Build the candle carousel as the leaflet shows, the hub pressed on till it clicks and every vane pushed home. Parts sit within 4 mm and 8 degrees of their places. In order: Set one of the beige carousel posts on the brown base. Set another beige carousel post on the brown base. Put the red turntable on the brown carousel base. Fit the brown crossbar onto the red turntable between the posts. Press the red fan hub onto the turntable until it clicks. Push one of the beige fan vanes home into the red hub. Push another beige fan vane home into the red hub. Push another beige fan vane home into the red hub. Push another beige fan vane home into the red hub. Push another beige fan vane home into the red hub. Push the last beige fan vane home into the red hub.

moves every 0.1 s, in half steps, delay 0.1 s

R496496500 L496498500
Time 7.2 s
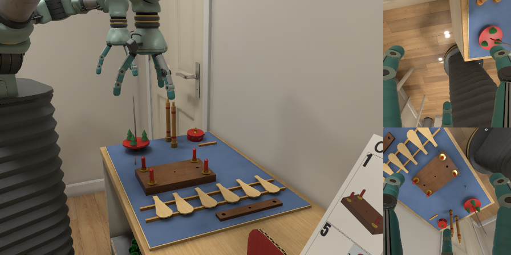C519 R471542454500600500429500570142t500418647i571541647m429541647e449465390 L432544548500600500571500430142t500582647i571459647m429459647e367489576

B500497497
B501489490
B501478480
B501467470
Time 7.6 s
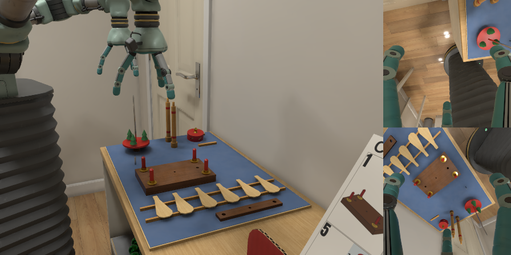C519 R472541451500600500430500571142t500418647i571541647m429541647e449465387 L435544546500600500570500429142t500582647i571459647m429459647e370489574

B501457461
B502449454
B502443449
R498498498 B501441447
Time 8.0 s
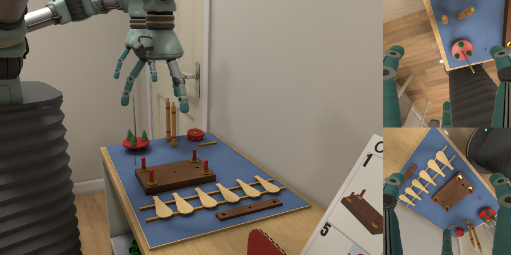C519 R485542418500600500440500580142t500418647i571541647m429541647e453466357 L461545517500600500560500420142t500582647i571459647m429459647e401489553

B501441447
B501443448
B501447452
B501454458
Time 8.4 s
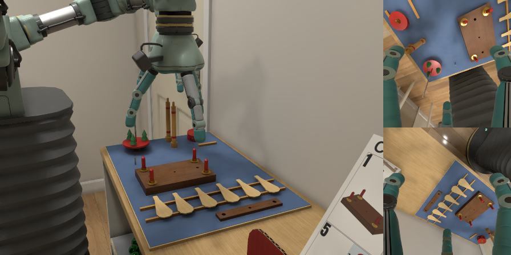C519 R494542381500600500452500588142t500418647i571541647m429541647e452465325 L484544482500600500547500412142t500582647i571459647m429459647e429489527

B501463466
B501473475
B501484486
hold
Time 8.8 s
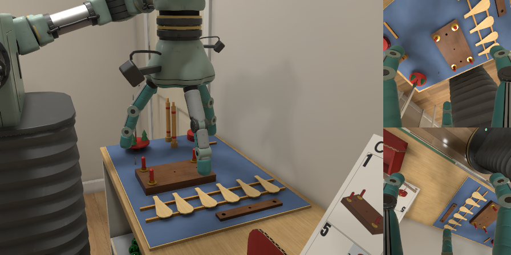C519 R495542361500600501459499591142t500418647i571541647m429541647e450465310 L494544462500600501541501409142t500582647i571459647m429459647e442489513

hold
hold
hold
hold
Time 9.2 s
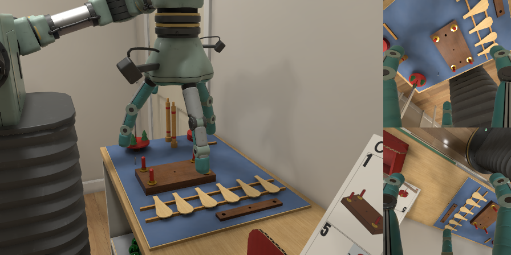C519 R495541362500600500459500591142t500418647i571541647m429541647e451465310 L493544464500600500541500409142t500582647i571459647m429459647e443489513

hold
hold
hold
hold
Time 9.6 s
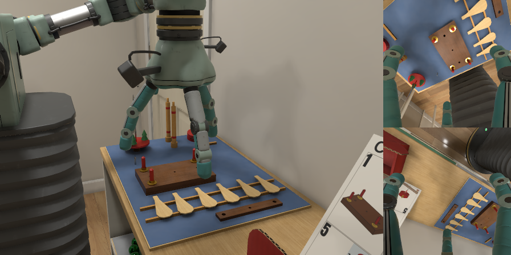C519 R495542361500600500459500591142t500418647i571541647m429541647e450465309 L494544463500600500541500409142t500582647i571459647m429459647e443489512

E507499
E528497
E561493
E594490
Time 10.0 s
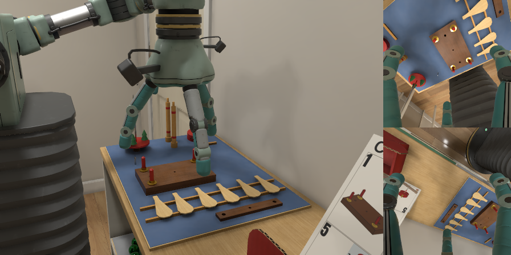C519 R495542361500600500459500591142t500418647i571541647m429541647e451465309 L494544463500600500541500409142t500582647i571459647m429459647e443489512

E618487
L496498501 E626486
E615487
E587491
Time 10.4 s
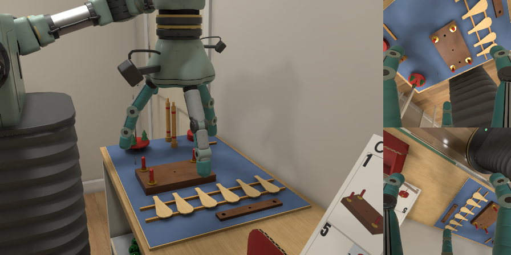C519 R495542361500600500459500591142t500418647i571541647m429541647e450465309 L494544463500600500541500409142t500582647i571459647m429459647e443489512

E552495
hold
hold
hold
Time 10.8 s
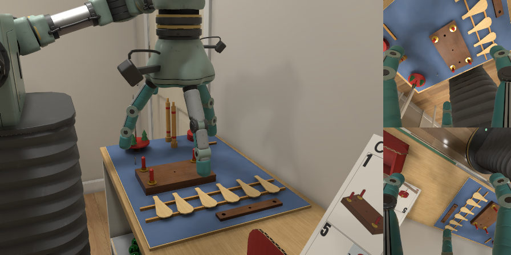C519 R495542361500600500459500591142t500418647i571541647m429541647e450465309 L494544463500600500541500409142t500582647i571459647m429459647e443489512

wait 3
L496498509t500493500i494503500m506503500
L493500516t500488500i489506500m511506500
L490502531t500489500i490506500m510506500
L487506544t500491500i491506500m509506500
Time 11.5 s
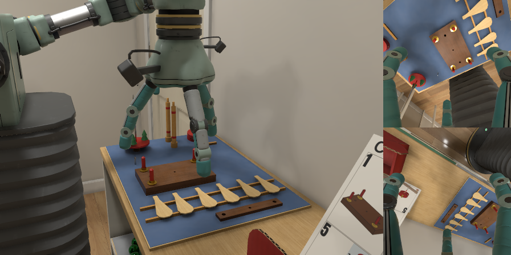C519 R495542361500600500459500591142t500418647i571541647m429541647e450465309 L493545464500600500541500409129t500572647i562464647m438464647e442489514

L483508556t500494500i491506500m509506500
L483508562t500495500i490505500m510505500
L481508566t500495500i490505500m510505500
L483508567t500493500i490505500m510505500
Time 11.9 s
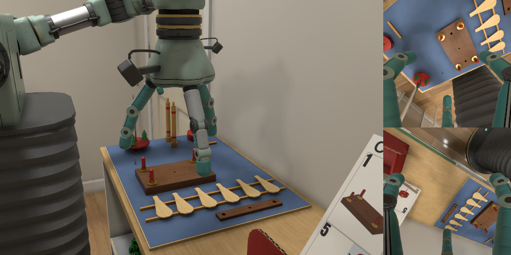C519 R495542361500600500459500591142t500418647i571541647m429541647e451465309 L492546471500600500541500409108t500565647i553470647m447470647e440490519

L483510567t500492500i490506500m510506500
L481510566t500492500i490506500m510506500
L481510566t500492500i490506500m510506500
L481508566t500492500i490506500m510506500
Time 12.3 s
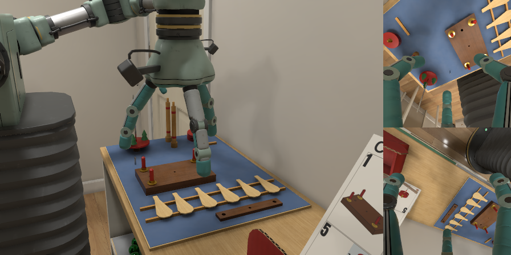C519 R495542361500600500459500591142t500418647i571541647m429541647e450466309 L489548482500600500541500409081t500554647i539477647m461477647e434491528

L481508566t500492500i489506500m511506500
L483508567t500489500i489507500m511507500
L483508567t500488500i489506500m511506500
L483510567t500488500i495503500m505503500
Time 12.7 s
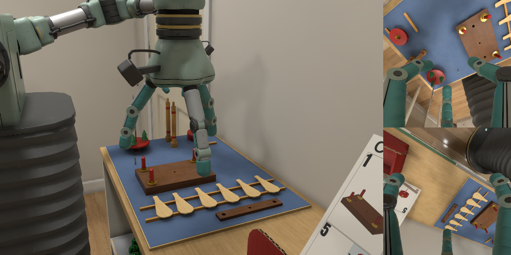C519 R495542361500600500459500591142t500418647i571541647m429541647e450466309 L487549491500600500541500409057t500545647i528484647m472484647e430492532

L481510566t500487499i496502499m504502499
L481510566t500490499
L480510568t500491497i486508494m514508494
L481510566t500498500i499501500m501501500
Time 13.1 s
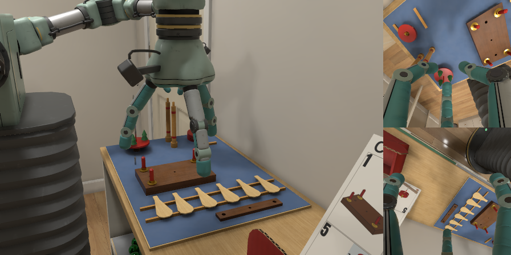C519 R495542361500600500459500591142t500418647i571541647m429541647e450466309 L485551503500600500541500409035t500528646i521488646m479488646e423493539

L481512566t500494498i494504497m506504497
L483516562t500484494i484510491m516510491
L486530551t500501501i502499501m498499501
L489548539t500505504i509494505m491494505
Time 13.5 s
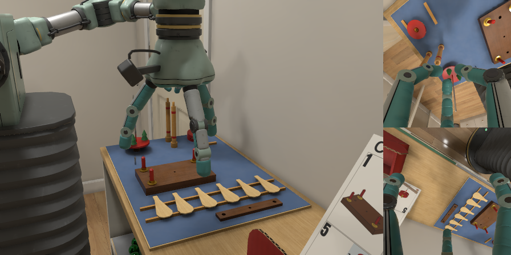C519 R495542361500600500459500591142t500418647i571541647m429541647e450466309 L482554513500600500541500409006t500516642i508496640m492496640e418495544

L493570525t500508504i513492506m487492506
L496584514
L496592505
L497588501
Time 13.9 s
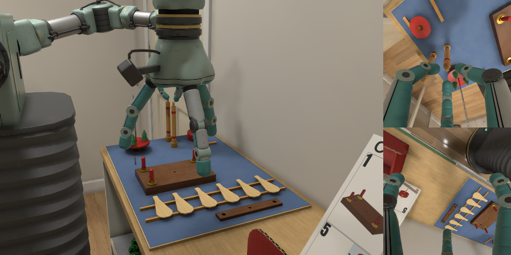C519 R495542361500600500459500591142t500418647i571541647m429541647e450466309 L482563517500600500541500409031t500524647i520488646m480488646e417499545

L496574500
L497554501
L496532500
hold
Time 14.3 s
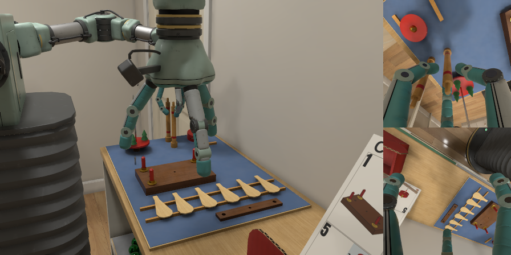C519 R495542361500600500459500591142t500418647i571541647m429541647e450466309 L482576517500600500541500409032t500524647i521488646m479488646e418508546

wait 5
L497496501
hold
L497494501
hold
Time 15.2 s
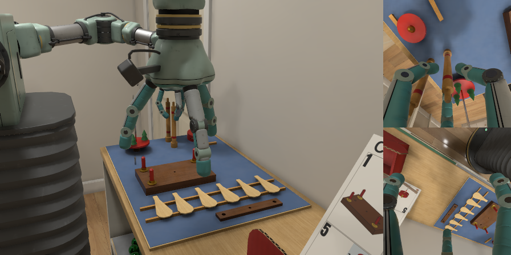C519 R495542361500600500459500591142t500418647i571541647m429541647e450466309 L482577517500600500541500409032t500524647i521488646m479488646e418508546

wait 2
L496498500
hold
Lt500495500i496502500m504502500
hold
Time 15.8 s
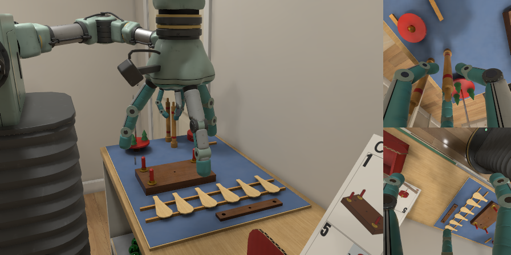C519 R495542361500600500459500591142t500418647i571541647m429541647e450466309 L481577517500600500541500409032t500524647i521488646m479488646e418508546

Lt500495500i496503500m504503500
Lt500495500i496503500m504503500
Lt500495500i496503500m504503500
Lt500495500i496502500m504502500
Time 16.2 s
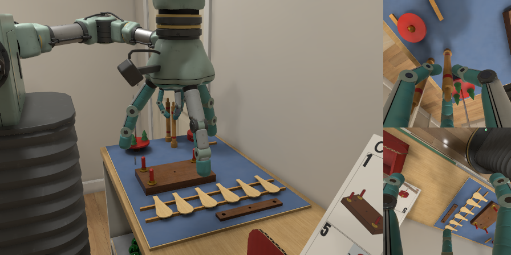C519 R495542361500600500459500591142t500418647i571541647m429541647e450466309 L481577517500600500541500409018t500516647i515492647m485492647e418508547

Lt500495500i495502500m505502500
Lt500495500i495502500m505502500
Lt500496498i495503497m505503497
Lt500490494i486509491m514509491
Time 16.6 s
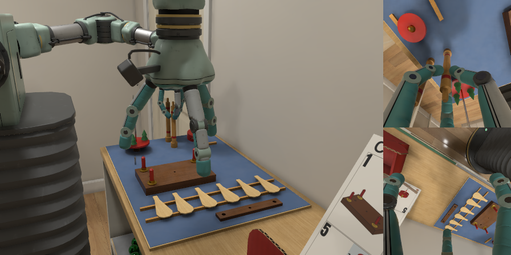C519 R495542361500600500459500591142t500418647i571541647m429541647e450466309 L481577517500600500541500409012t500513647i513492648m487492648e418508547

Lt500483490i478513484m522513484
Lt500482489i477513483m523513483
L497492501
L497480501
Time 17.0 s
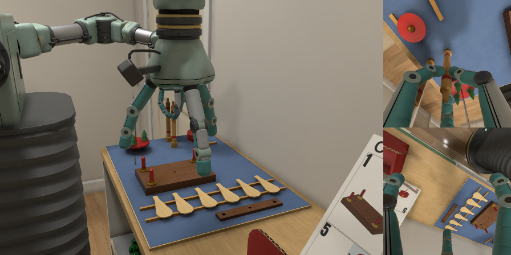C519 R495542361500600500459500591142t500418647i571541647m429541647e450466309 L481577517500600500541500409010t500512646i512493646m488493646e418508547

L498460499i478513484m522513484
L497436497e500470496
L499424482e507466490
L504422458
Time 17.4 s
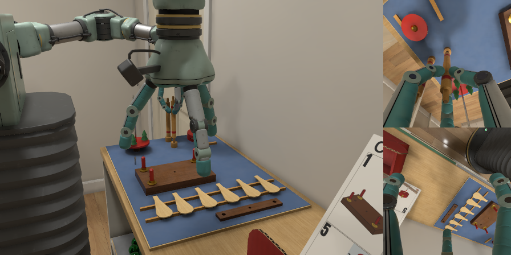C519 R495542361500600500459500591142t500418647i571541647m429541647e450466309 L482569516500600500541500409010t500512646i512494646m488493646e418504546

L508436425
R498498499 L514450390
L517464365
L518470352
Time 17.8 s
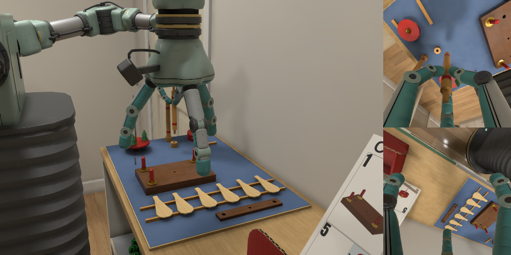C519 R495542361500600500459500591142t500418647i571541647m429541647e451466309 L484561502500600500541500409010t500512646i512494646m488493646e424499540

L522476350
L526482354
L543496366
L562512381
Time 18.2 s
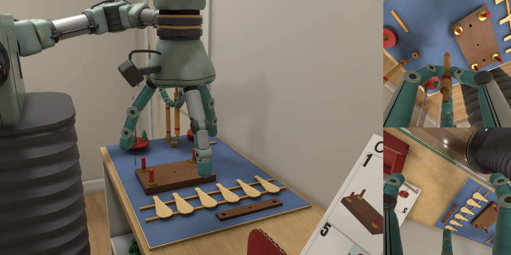C519 R495542361500600500459500591142t500418647i571541647m429541647e451466309 L488558479500600500541501409010t500512646i512494646m488493646e436497527

L574532404
L574546428
L559552452
L537546473
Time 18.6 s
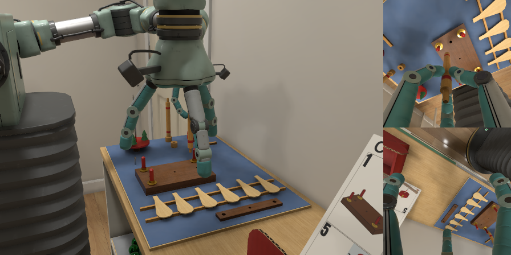C519 R496542361500600500459500591142t500418647i571541647m429541647e451465309 L500564466499600500541501409010t500512646i512494646m488493646e446502512

L517534488
hold
hold
hold
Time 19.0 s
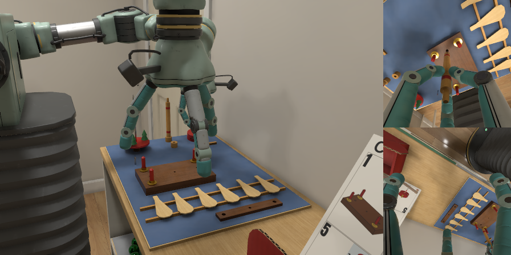C519 R495542361500600500459500591142t500418647i571541647m429541647e450465309 L502569464500600500541500409010t500512646i512494646m488493646e448504510

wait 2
L496500500
L496502500
L496506500
L497510501503500499500
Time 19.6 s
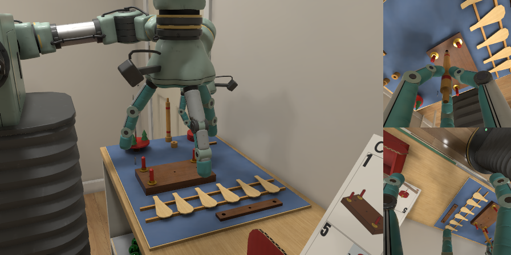C519 R495542361500600500459500591142t500418647i571541647m429541647e451465309 L502569464500600500540500409010t500512646i512494646m488493646e448505510

L498512499
L496514498
L496512500
L496512500
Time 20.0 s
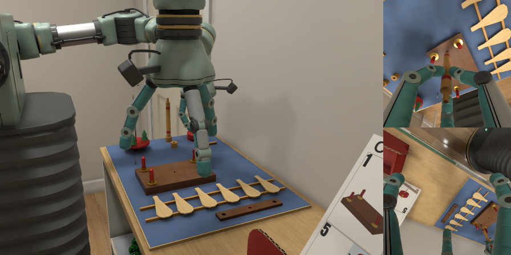C519 R495542361500600500459500591142t500418647i571541647m429541647e451465309 L502571464500600501540501409010t500512646i512494646m488493646e448506509

L497512503
L497514501
L497514501
L497514501
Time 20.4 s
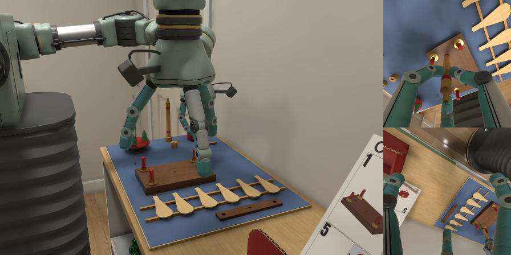C519 R495542361500600500459500591142t500418647i571541647m429541647e451465309 L502574464500600501541501409010t500512646i512494646m488493646e448507509

L497512501
L497512501
L497508501
hold
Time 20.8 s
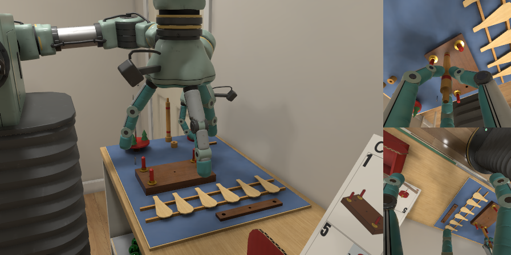C519 R495542361500600500459500591142t500418647i571541647m429541647e451465309 L502576464500600501540501409010t500512646i512494646m488493646e449509509

hold
L497498501
hold
hold
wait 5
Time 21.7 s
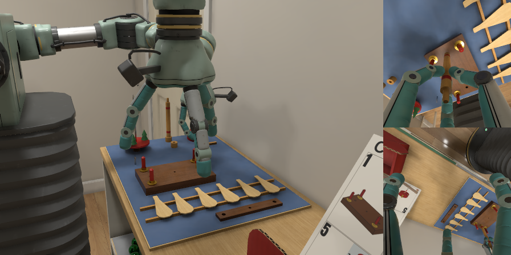C519 R495542361500600500459500591142t500418647i571541647m429541647e451465309 L502576464500600501540501409010t500512646i512494646m489493646e449509509

Lt500484491i478511486m520513486
Lt500492496i489506494m510507494
Lt500501500i500501500m501500500
L497498501t500502500i501499500m499499500
Lt500502500i502499500m498499500
